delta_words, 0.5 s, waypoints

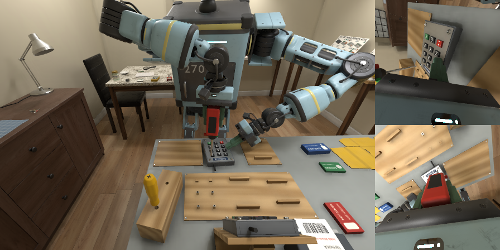R 80 308 505, 0 100 0, -97 0 26, 42. L 165 475 575, -78 63 -5, 63 78 3, 0. Base. Camera 510, -1 53 85, 100 3 0

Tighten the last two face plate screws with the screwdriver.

R left 4 down 14 near 2 close 10 L right 1 down 7 tipright 1 open 1
